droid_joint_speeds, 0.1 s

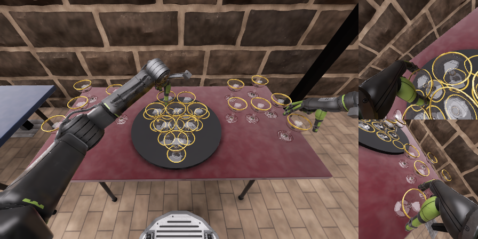R joints 42 69 -28 68 97 -73 -49, 494 -519 98, 0 0 -100, 81 58 0, 96, tips 15 -13 123, 23 106 124, 6 106 126, -10 40 66, -22 39 59. L joints 68 13 -57 74 31 -83 48, 639 59 114, 2 2 -100, -100 -2 -2, 80, tips 15 1 125, 24 -95 126, 6 -95 126, -10 -43 56, -22 -41 51. Torso joints 296. Base. Head 0 48. Camera 102 -3 545, 67 0 -74, 0 -100 0

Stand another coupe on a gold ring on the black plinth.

[-0.04, -0.01, 0.00, -0.01, 0.01, 0.04, -0.03, 0.00, 0.000, 0.000, 0.000, 0.000, 0.000, 0.000, 0.000, 0.000, 0.000, 0.000, 0.000, 0.000, 0.000, 0.000, 0.000, -0.02, -0.02, -0.01, -0.04, -0.02, 0.04, 0.00, 0.32, 0.000, 0.000, 0.000, 0.000, 0.000, 0.000, 0.000, 0.000, 0.000, 0.000, 0.000, 0.000, 0.000, 0.000, 0.000, 0.000, 0.000, 0.000, 0.00, 0.00, 0.00]
